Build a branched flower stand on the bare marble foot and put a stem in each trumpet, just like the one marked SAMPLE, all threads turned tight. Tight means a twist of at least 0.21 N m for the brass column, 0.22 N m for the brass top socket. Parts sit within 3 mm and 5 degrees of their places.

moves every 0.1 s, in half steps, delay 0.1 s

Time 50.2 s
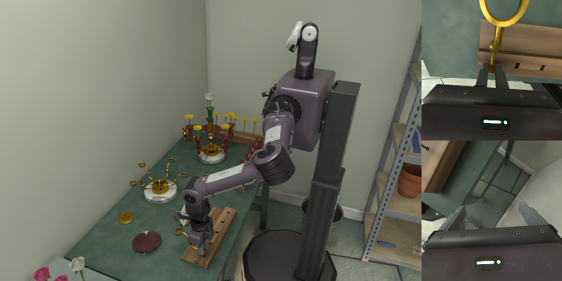C531 R582727697464593490474500597110e599693618 L483732443504600499539500592014e537622421

L461466570499454502500
L454472585500444500500
L452474590500440500500
L452474590501438502500
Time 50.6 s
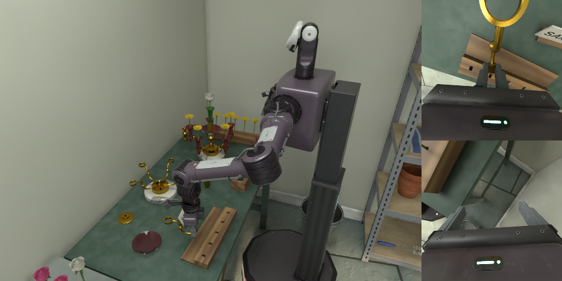C531 R582727697464593490474500597110e599693618 L472725462503600500497501600014e525624425

L452472590501438502500
L452472592501438502500
L450480592501438502500
L449490593499438502500
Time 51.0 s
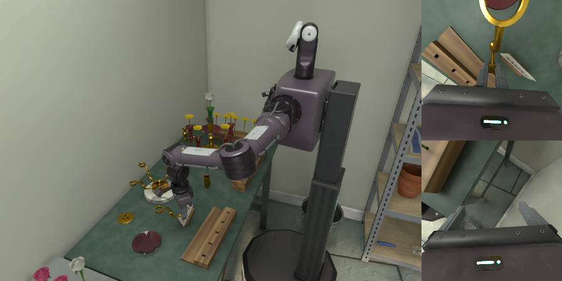C531 R582727697464593490474500597110e599693618 L461720482502600501451500587014e510625434

L449496593499436502500e422502567
L450498592499436502500e426502574
L450498592501436502500e432502579
L452500590501436502500
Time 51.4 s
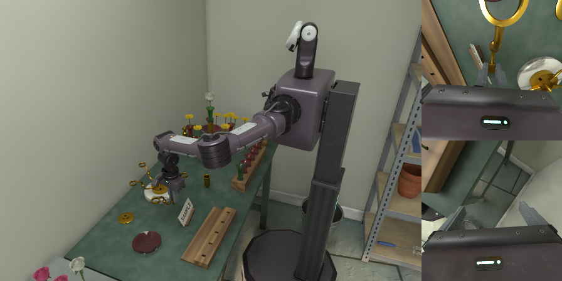C531 R582727697464593490474500597110e599694618 L449720503501600501415500553014e494626450

L450498590499438502500
L450500592498438501500
L450500592498436501500e457504607
L453502587499438502500e464498609
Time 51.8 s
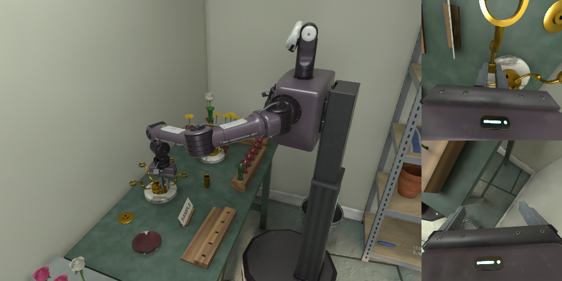C531 R582727697464593490474500597110e600694618 L437721523501600500400501507014e483628471

L461508570499450502500
L475518549501466502500
L487526525501480502500
L494528508
